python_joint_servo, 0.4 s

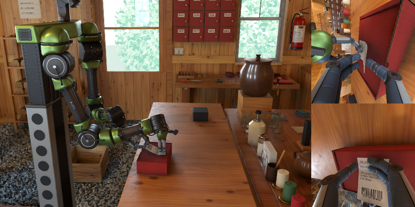R joints -6 12 96 56 -92 107, 539 -36 914, 5 30 -95, -2 -95 -30, 22, tips 0 -21 145, 12 18 146, -12 18 146. L joints -53 -6 116 -17 -96 48, 442 -51 934, 88 -3 -47, -47 2 -88, 11, tips 0 14 145, 12 -14 147, -12 -14 147. Torso joints 654. Base. Camera 693 -1566 1650, -12 95 -30, 99 12 -1
right.servo_j([-0.110, 0.204, 1.675, 0.986, -1.598, 1.876])
right.gripper.move(0.022)
right.move_thumb(0.000, -0.021, 0.145)
right.move_index(0.012, 0.018, 0.146)
right.move_middle(-0.012, 0.018, 0.146)
left.servo_j([-0.933, -0.105, 2.025, -0.304, -1.671, 0.830])
left.gripper.move(0.011)
left.move_thumb(0.000, 0.014, 0.145)
left.move_index(0.012, -0.014, 0.147)
left.move_middle(-0.012, -0.014, 0.147)
torso.move(0.654)
base.move(0.000, 0.000, 0.000)

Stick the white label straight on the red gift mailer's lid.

right.servo_j([-0.105, 0.201, 1.636, 0.992, -1.583, 1.843])
right.gripper.move(0.048)
right.move_thumb(0.000, -0.021, 0.146)
right.move_index(0.012, 0.042, 0.150)
right.move_middle(-0.012, 0.044, 0.150)
left.servo_j([-0.939, -0.106, 2.035, -0.302, -1.683, 0.832])
left.gripper.move(0.012)
left.move_index(0.012, -0.015, 0.147)
torso.move(0.653)
